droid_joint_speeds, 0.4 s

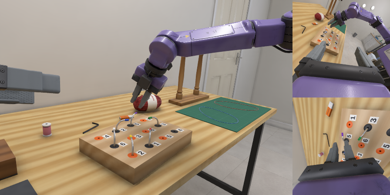R joints 98 11 69 60 70 65 93, 703 -40 135, 46 9 -88, -73 -52 -43, 22. L joints 134 56 13 86 53 -84 107, 541 283 237, 18 -96 -21, -89 -25 39, 94. Torso joints 737. Camera 157 337 327, 77 -58 -26, -59 -81 6

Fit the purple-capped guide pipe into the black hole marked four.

[-0.15, 0.08, 0.08, -0.04, -0.04, -0.22, 0.18, 0.76, -0.01, 0.00, 0.00, 0.00, 0.00, 0.00, 0.00, 0.00, 0.002]
